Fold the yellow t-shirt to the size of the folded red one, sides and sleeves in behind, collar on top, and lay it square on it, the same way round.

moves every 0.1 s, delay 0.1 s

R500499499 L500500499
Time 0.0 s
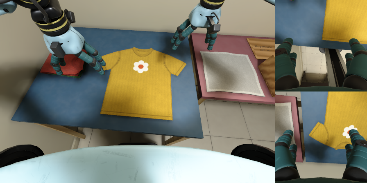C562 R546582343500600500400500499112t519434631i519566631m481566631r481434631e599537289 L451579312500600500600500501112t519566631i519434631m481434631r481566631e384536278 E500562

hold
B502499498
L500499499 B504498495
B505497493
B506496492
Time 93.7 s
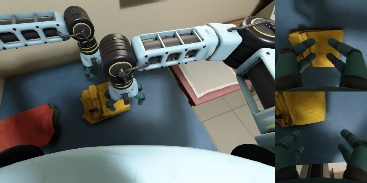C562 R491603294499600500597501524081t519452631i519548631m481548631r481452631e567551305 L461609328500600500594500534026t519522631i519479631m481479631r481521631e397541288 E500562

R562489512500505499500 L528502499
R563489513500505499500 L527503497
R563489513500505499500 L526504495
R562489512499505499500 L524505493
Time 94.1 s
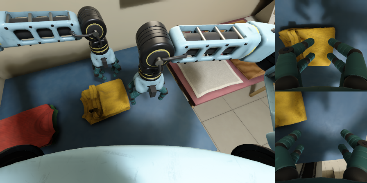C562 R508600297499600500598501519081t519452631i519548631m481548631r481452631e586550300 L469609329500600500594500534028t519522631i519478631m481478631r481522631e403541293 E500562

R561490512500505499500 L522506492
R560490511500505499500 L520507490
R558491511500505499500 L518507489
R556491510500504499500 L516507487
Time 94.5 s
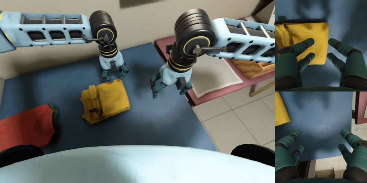C562 R528593299499600500599501513081t519452631i519548631m481548631r481452631e605546286 L478607325500600500594500533028t519522631i519478631m481478631r481522631e409538294 E500562

R553492509500504499500 L513507487
R550492509500504499500 L512507486
R546493508500504499500 L510507486
R542494508 L508507486
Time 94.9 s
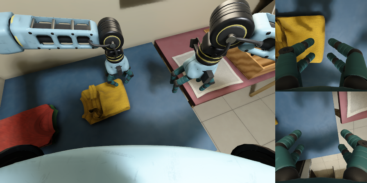C562 R547590303499600500600501508081t519452631i519548631m481548631r481452631e617546273 L483610321500600500594500533028t519522631i519478631m481478631r481522631e412539296 E500562

R537495506500503499500 L506507487
R532495505 L505506488
R522496503 L503504491
hold
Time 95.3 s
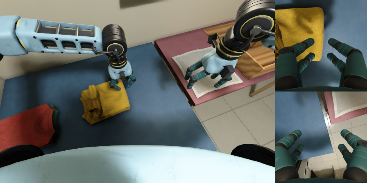C562 R560588305500600500600500505081t519452631i519548631m481548631r481452631e622546263 L485612317500600500594500533028t519522631i519478631m481478631r481522631e413540297 E500562

R505499500
R501499500500501500500
hold
hold
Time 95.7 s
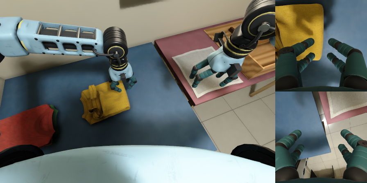C562 R563588306500600500600500504081t519452631i519548631m481548631r481452631e623546261 L486613316500600500594500533028t519522631i519478631m481478631r481522631e414540297 E500562

hold
hold
R498500499
L498500499
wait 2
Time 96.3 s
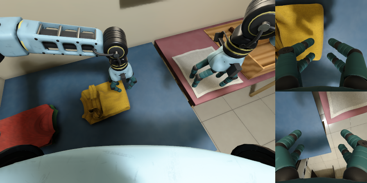C562 R563588306500600500600500503081t519452631i519548631m481548631r481452631e623546261 L486613316500600500594500533028t519522631i519478631m481478631r481522631e414540297 E500562

hold
R499499499
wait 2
L499504499
L500508499500500501500
L500513499
